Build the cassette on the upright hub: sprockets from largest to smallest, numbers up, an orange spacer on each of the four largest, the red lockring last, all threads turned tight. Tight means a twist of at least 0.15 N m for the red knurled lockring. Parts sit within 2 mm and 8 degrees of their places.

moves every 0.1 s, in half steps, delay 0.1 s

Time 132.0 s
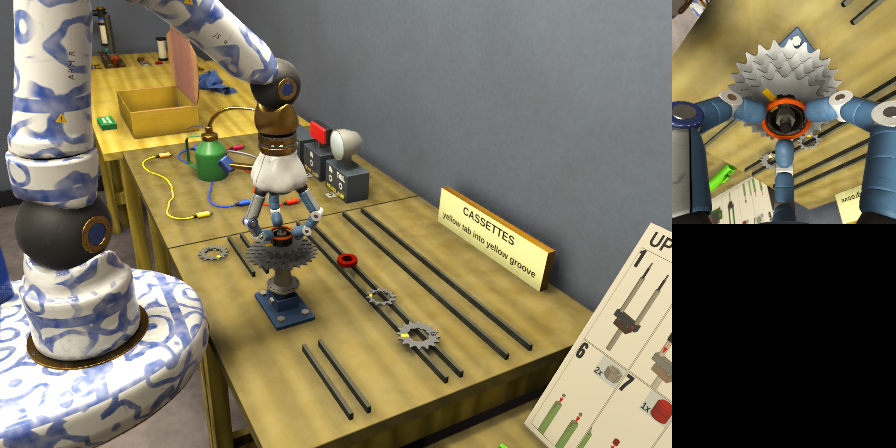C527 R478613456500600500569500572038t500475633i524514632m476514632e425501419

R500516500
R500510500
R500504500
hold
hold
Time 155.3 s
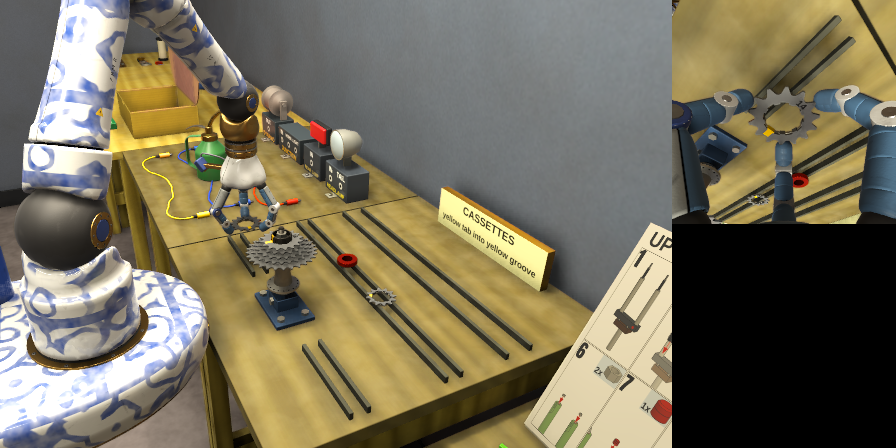C527 R457629497500600500577500564059t500462642i532519642m468518641e425511448

R520452464498540500500
R520454464500538500500
R520454464500538500500
R520454462498538500500
R522452460498540500500
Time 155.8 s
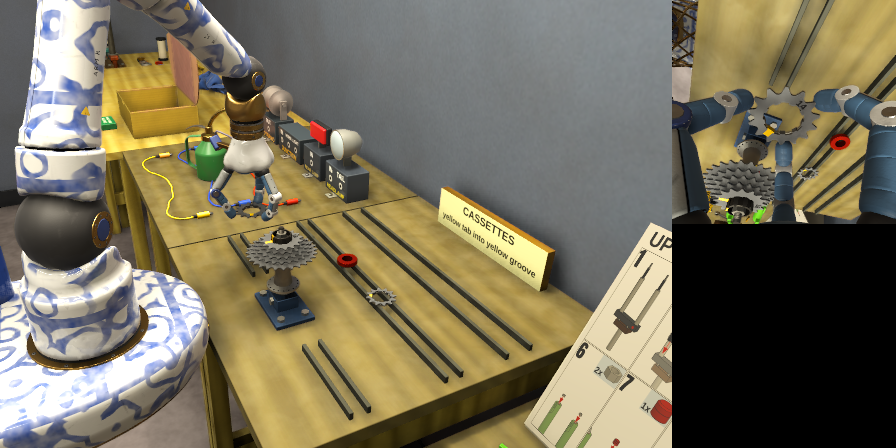C527 R462617488500600500594500534059t500462642i532519642m468518641e423506436

R522456458500540500500
R522460458500538500500
R522468458498538500500
R522474462498538500500
R519480466500538500500
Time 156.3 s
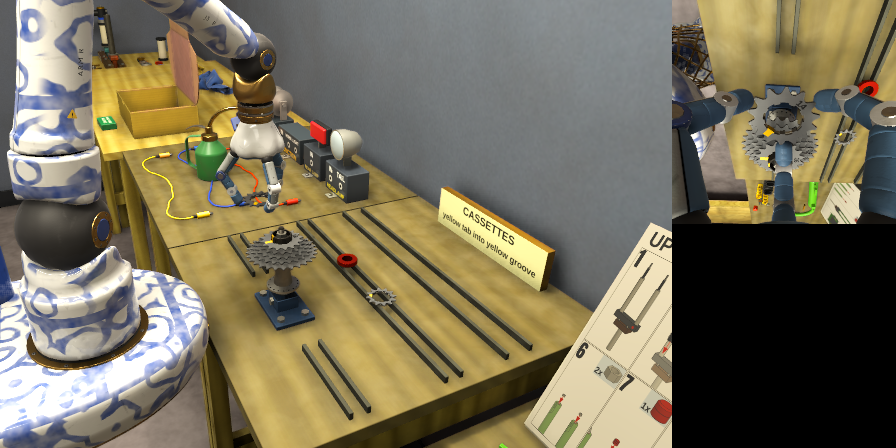C527 R467607477500600500600500499059t500462642i532519642m468518641e422502425

R517486470500538500500
R515490471498540500500
R515492471498540500500
R517496470500538500500
R517498468500538500500
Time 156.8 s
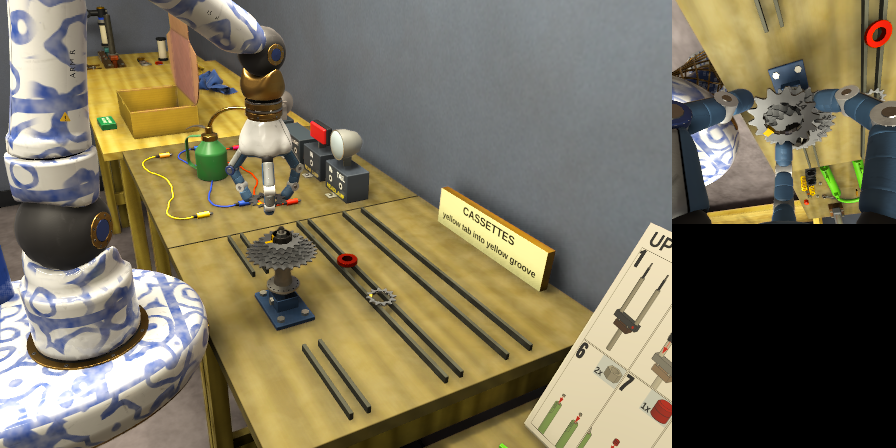C527 R472604469500600500593500464059t500462642i532519642m468518641e422501419

R517500468500538500500
R517502466498538500500
R517504466498538500500t500503499i498498500m502498500
R517508470500538500500
R515516475500532500500
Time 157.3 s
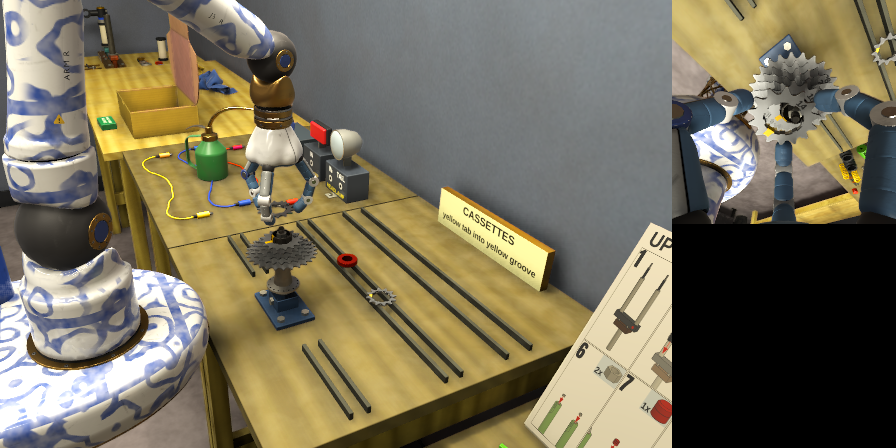C527 R477604460500600500575500434059t500462642i532519642m468518642e422501416

R510524479500524500500
R507528487
R503528492500504500500
R502518498
hold
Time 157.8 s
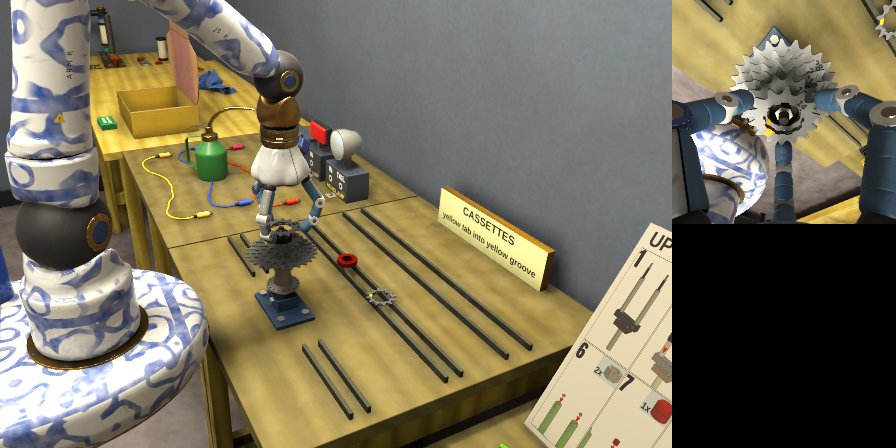C527 R479611456499600500565500424059t500462642i533519642m468518642e424501418

hold
hold
R498500498
R498500496500500498500
R498504496
R498508500
